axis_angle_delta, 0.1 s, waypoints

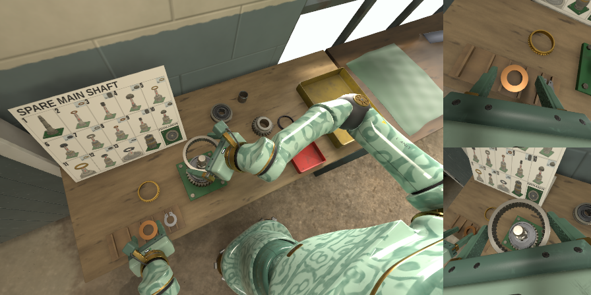R 530 95 239, 60 33 -73, 50 -87 1, 108. L 454 347 57, 66 -1 -75, 0 -100 1, 72. Base. Camera 369 205 783, 25 -28 -93, -56 -82 10

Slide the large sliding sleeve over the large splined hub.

right position: -0.2 0.3 -4.9; rotation: 0.20 -0.19 -0.96 1.0; gripper: 9.8
left position: -0.1 0.1 0.1; rotation: 0.40 -0.15 -0.91 0.6
base: 0.0 -0.1 0.0
